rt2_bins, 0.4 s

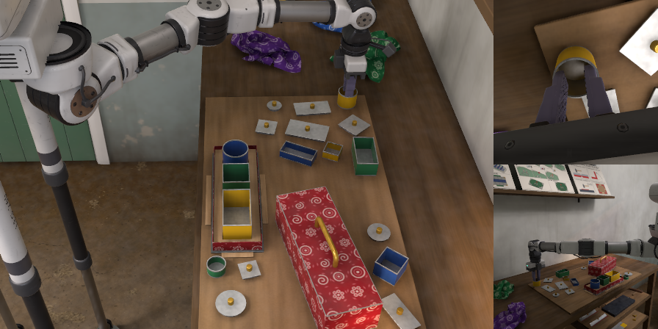R 843 346 55, -1 0 -100, 1 -100 0, 21. Base. Camera 553 -949 1037, 2 72 -69, 100 -2 0

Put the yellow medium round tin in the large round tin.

0 115 117 163 128 128 128 203 128 128 128
